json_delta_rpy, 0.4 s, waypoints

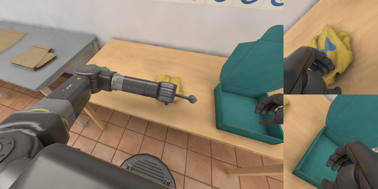R 377 -317 202, 0 0 -100, 100 0 0, 26, tips 15 26 124, 21 68 125, 4 67 126, -13 67 122, -28 70 109. L 458 4 49, 2 0 -100, -100 2 -2, 37, tips 15 -21 125, 21 -73 126, 4 -73 126, -13 -73 121, -28 -75 109. Base. Head 18 51. Camera 86 22 566, 56 20 -80, 32 -95 -2

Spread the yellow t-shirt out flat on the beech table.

{"right": {"position": {"x": 0.1, "y": 0.1, "z": 0.0}, "grip": 0.28, "thumb": {"thumb_x": -0.1, "thumb_y": -0.1, "thumb_z": 0.0}, "index": {"index_x": 0.1, "index_y": 0.3, "index_z": 0.4}, "middle": {"middle_x": 0.0, "middle_y": 0.5, "middle_z": 0.1}, "little": {"little_x": 0.0, "little_y": -0.6, "little_z": 0.1}}, "left": {"position": {"x": -9.8, "y": 4.9, "z": 28.4}, "rotation": {"roll": -0.1, "pitch": 1.5, "yaw": -3.4}, "thumb": {"thumb_x": 0.0, "thumb_y": -0.1, "thumb_z": 0.0}, "index": {"index_x": 0.0, "index_y": -0.1, "index_z": 0.0}, "ring": {"ring_x": 0.0, "ring_y": 0.7, "ring_z": 0.2}, "little": {"little_x": 0.1, "little_y": -0.1, "little_z": 0.0}}, "base": {"forward": 0.1, "left": 0.0, "turn_left": 0.0}}
